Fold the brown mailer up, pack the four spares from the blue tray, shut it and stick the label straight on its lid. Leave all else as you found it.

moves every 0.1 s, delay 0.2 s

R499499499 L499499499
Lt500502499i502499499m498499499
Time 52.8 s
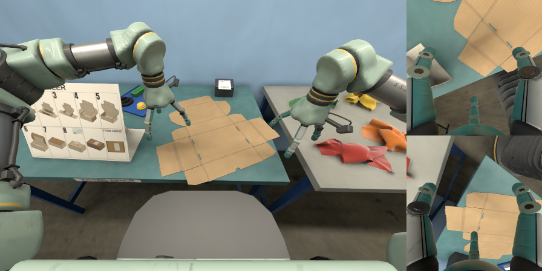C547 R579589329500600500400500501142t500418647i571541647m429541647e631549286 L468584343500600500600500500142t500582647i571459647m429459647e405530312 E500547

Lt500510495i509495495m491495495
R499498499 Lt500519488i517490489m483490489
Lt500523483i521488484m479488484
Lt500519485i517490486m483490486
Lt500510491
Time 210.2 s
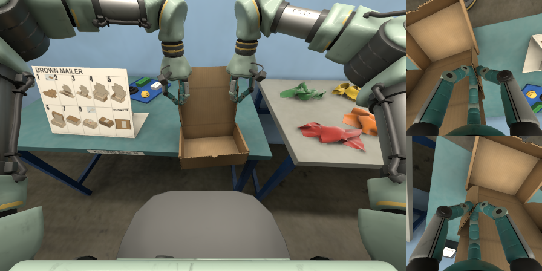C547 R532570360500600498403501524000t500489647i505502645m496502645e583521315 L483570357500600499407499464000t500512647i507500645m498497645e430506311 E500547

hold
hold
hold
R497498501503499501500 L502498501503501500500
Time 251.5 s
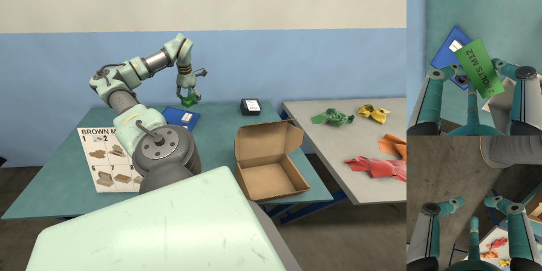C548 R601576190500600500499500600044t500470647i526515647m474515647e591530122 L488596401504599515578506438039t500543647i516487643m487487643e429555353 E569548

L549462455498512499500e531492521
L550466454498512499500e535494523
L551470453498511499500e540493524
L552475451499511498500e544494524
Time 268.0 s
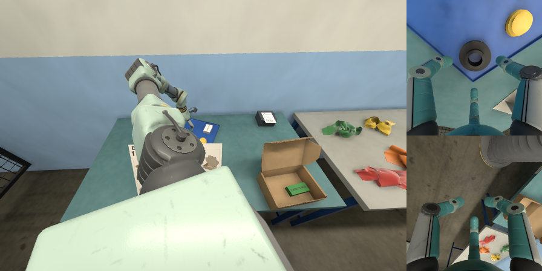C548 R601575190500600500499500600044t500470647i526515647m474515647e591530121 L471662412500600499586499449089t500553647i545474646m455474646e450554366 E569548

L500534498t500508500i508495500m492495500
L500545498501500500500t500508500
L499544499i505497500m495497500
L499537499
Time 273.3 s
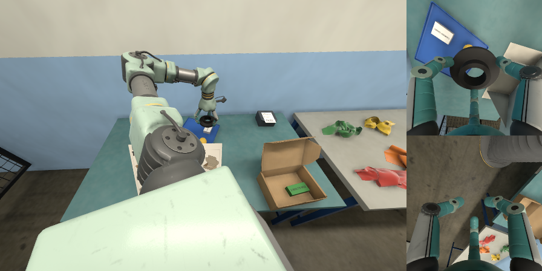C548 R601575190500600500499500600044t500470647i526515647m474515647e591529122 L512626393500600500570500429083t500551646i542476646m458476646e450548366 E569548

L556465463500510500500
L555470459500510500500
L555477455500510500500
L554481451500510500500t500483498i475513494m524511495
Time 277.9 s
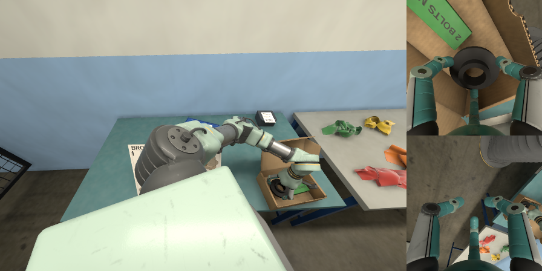C548 R601576190500600500499500600044t500470647i526515647m474515647e590529122 L599676316500600500502500400083t500551646i543475646m458476646e536599344 E569548

hold
L499502500
hold
hold
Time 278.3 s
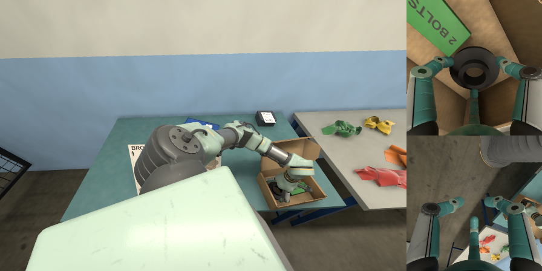C548 R601576190500600500499500600044t500470647i526515647m474515647e590530122 L599682316500600500502500400083t500551646i543475646m458476646e536601342 E569548

hold
L499499500t500491499i487507498m512505498
Lt500501500i500500501m500500501
Lt500502500i501499500m499499500
Lt500503500i502499500m498499500
Lt500503500i503499500m497498500
Lt500507500i507496500m492495500
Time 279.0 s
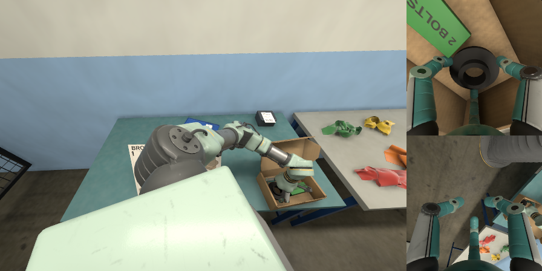C548 R601576190500600500499500600044t500470647i526515647m474515647e590530122 L599682316500600500502500400088t500553646i545474647m456475647e536601342 E569548

hold
Lt500504500m494497500
Lt500501500
hold
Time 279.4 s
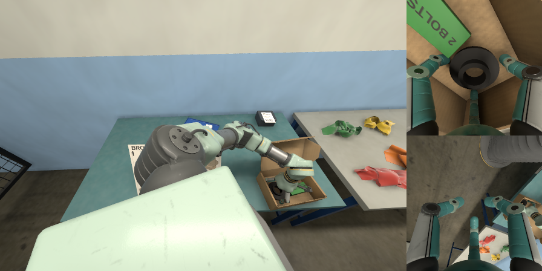C548 R601576190500600500499500600044t500470647i526515647m474515647e590530122 L599682316500600500502500400103t500560646i551470647m449470647e536601342 E569548

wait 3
L499498501
L499494501
L499488500
L498473500
L498454500
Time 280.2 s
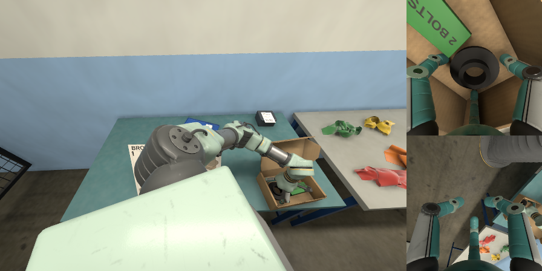C548 R601576190500600500499500600044t500470647i526515647m474515647e590530122 L599681316500600500502500400103t500560646i552470647m448470647e536601343 E569548

L498437501
L497427501500499500500
L493423503500498500500
L489423505500497501500e498459522
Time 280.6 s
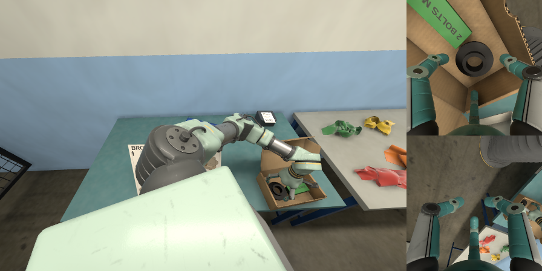C548 R601576190500600500499500600044t500470647i526515647m474515647e590530122 L599665316501600500503500400104t500560646i552470647m448470647e537592349 E569548

L483424508500495501500e493461522
L478426511500494501500
L473427514500492500500
L469429516500491500500
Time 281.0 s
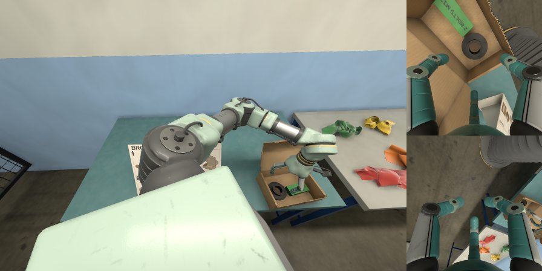C548 R601576190500600500499500600044t500470647i526515647m474515647e590529122 L595641318501600500507500400104t500560646i552470647m448470647e535579356 E569548

L465432518500490501500
L462435521500489501500
L458443528500489501500
L453453536500488501500
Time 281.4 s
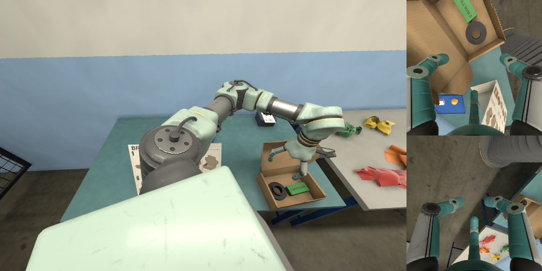C548 R601576190500600500499500600044t500470647i526515647m474515647e590530122 L585620324501600500517500401104t500560646i552470647m448470647e527567364 E569548

L450467544499488501500
L447482550499488500500
L447494554500489500500
L447503556500490500500
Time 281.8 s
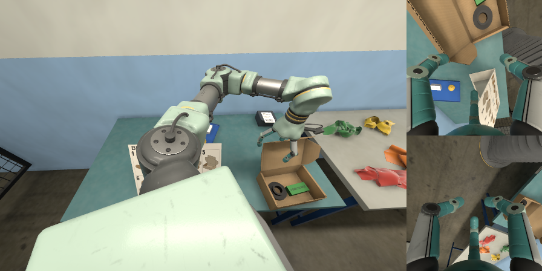C548 R601576190500600500499500600044t500470647i526515647m474515647e590530122 L571608336500600500530500404104t500560646i552470647m448470647e510559371 E569548

L448506557500490501500
L448508557500490501500
L448508557500489501500
L447508557501490500500
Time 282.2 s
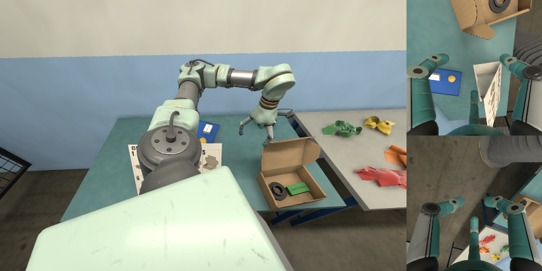C548 R601575190500600500499500600044t500470647i526515647m474515647e590530121 L555609354500600499540499408104t500560646i552470647m448470647e488557374 E569548

L447510556501489500500
L447514554501489500500
L448522551500489500500
L450531547500489500500
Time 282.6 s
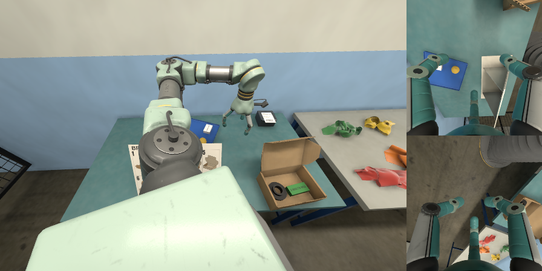C548 R601576190500600500499500600044t500470647i526515647m474515647e591530121 L539613372500600500550500414104t500560646i552470647m448470647e468555372 E569548

L452540541500489500500
L455548535501489500500
L457554531501489500500
L458557528501490500500
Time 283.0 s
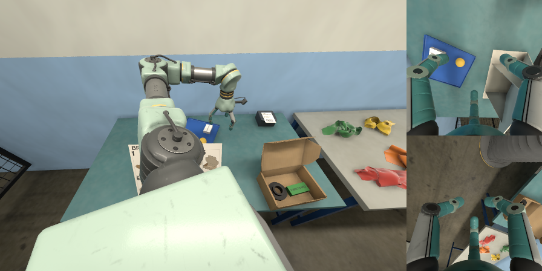C548 R601575190500600500499500600044t500470647i526515647m474515647e591529122 L525625386500600499560499420104t500560646i552470647m448470647e457552369 E569548

L459559526501490500500
L460559525501490500500
L460560525501489500500
L460560524501490500500
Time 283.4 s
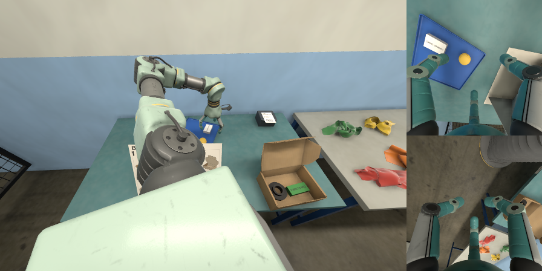C548 R601576190500600500499500600044t500470647i526515647m474515647e591529122 L512643395500600499569500427104t500560646i552470647m448470647e455553368 E569548

L466550520501491500500
L477532513
hold
hold
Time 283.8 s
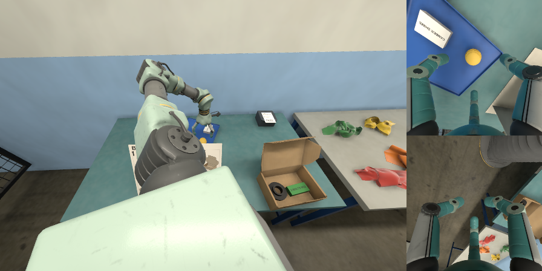C548 R601575190500600500499500600044t500470647i526515647m474515647e591529121 L502660401500600500575500434104t500560646i552470647m448470647e458556369 E569548

hold
hold
hold
hold
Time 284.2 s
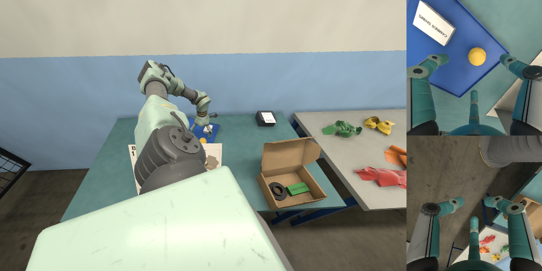C548 R601576190500600500499500600044t500470647i526515647m474515647e591530122 L501661402500600500576500435104t500560646i552470647m448470647e458556369 E569548

hold
L501498498
L501498497
hold
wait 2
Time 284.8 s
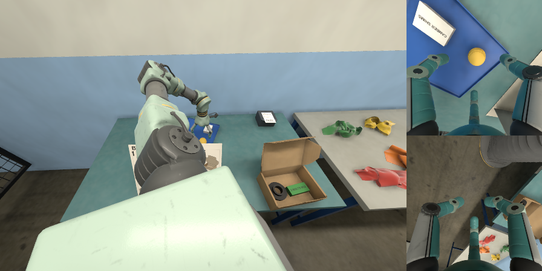C548 R601575190500600500499500600044t500470647i526515647m474515647e591529121 L501661402500600500576500435104t500560646i552470647m448470647e458556369 E569548

hold
L500517497t500490500i493504500m507504500
L500535495t500487500i490506500m510506500
L500546494i490506500m510506500
L500545495t500501500i498501500m502501500
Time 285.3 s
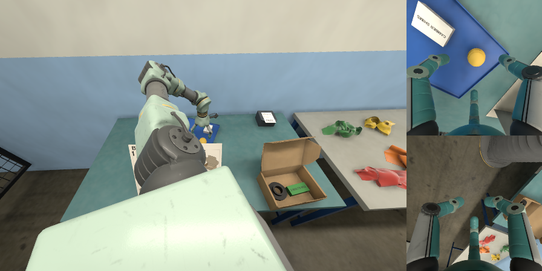C548 R601575190500600500499500600044t500470647i526515647m474515647e591529122 L501666401500600500576500435091t500552647i547473647m453473647e460558370 E569548

L500537496t500497500i492505499m508505499
L499529497t500502500i498501500m502501500
L499518498t500497500i496502500m504503500
Lt500498500i501499500m499499500
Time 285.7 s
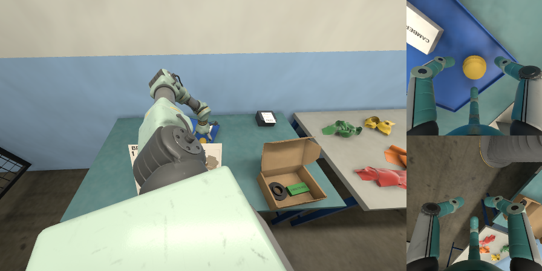C548 R601576190500600500499500600044t500470647i526515647m474515647e591529121 L501679400500600500576500435077t500548647i539477646m461477646e467566371 E569548

hold
Lm499499500
hold
hold
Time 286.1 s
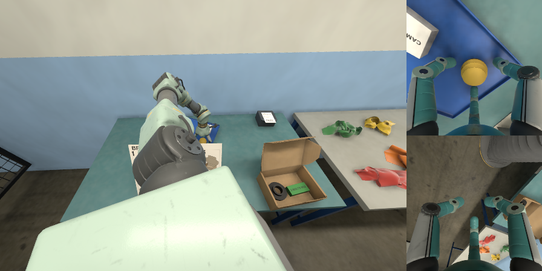C548 R601575190500600500499500600044t500470647i526515647m474515647e591529121 L501681400500600500576500435077t500546647i540477646m460477647e468567371 E569548

Lt500495500i496503500m504503500
hold
Lt500495500i496503500m504503500
Lt500495500i496502500m504502500
Lt500495500i496502500m505502500
Lt500495500i496502500m505502500
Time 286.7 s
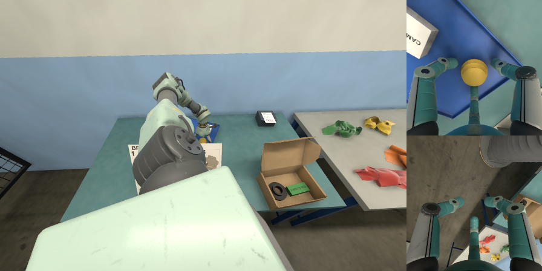C548 R601575190500600500499500600044t500470647i526515647m474515647e591529121 L501681400500600500576500435068t500541647i537479646m464479647e468567371 E569548

Lt500495500i496502500m505503500
Lt500495500i496502500m504503500
Lt500495500i496502500m504503500
Lt500495500i496502500m504503500
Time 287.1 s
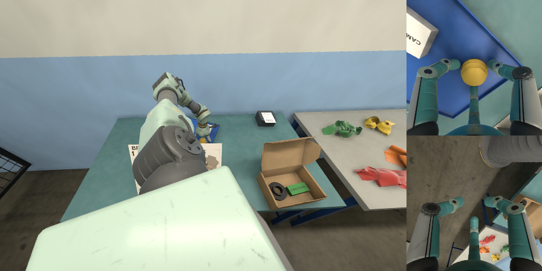C548 R601576190500600500499500600044t500470647i526515647m474515647e591529121 L501681400500600500576500435056t500535647i532482646m469482647e468567371 E569548

Lt500495500i496502500m505502500
Lt500495500i496502500m505502500
Lt500497499i497502499m504502499
Lt500494498i493504498m507505497
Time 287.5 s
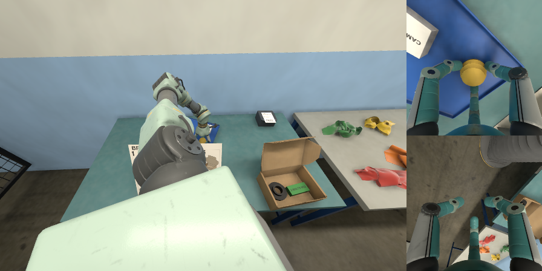C548 R601576190500600500499500600044t500470647i526515647m474515647e591530122 L501681400500600500576500435046t500530647i528483647m473484647e468567371 E569548

Lm507505497
Lt500494498i492505497m508505497
Lt500493498i491505497
Lt500492498i490506497m509505497
Li490506497m511506497
Lt500491497i489507496m512507496
Lt500490497i487508496m513507496
Lt500489496i486508495m514508495
Li485509494m514508494
Lt500487496i484509494m516509494
Lt500487495i483510493m517509493
Lt500486494i482510492m518510492
Lt500485494i481511492m519511492
hold
L500497499
L500494499
L500480499
L501458498
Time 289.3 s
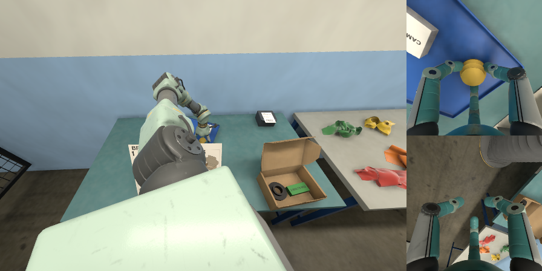C548 R601576190500600500499500600044t500470647i526515647m474515647e591529122 L501681400500600500576500435042t500527646i527484646m475486646e468567371 E569548

L505439496500501499500
L510428492500503499500
L517426487500504500500
L525428482500506500500
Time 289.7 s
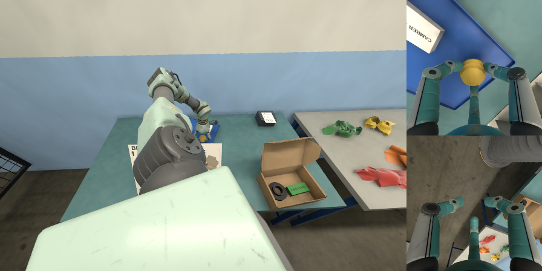C548 R601575190500600500499500600044t500470647i526515647m474515647e591529121 L502669400500600500576500435042t500527646i527484646m475486646e460558370 E569548

L532431479500507500500
L537435476500508500500
L540437474500509500500
L541438472500510500500
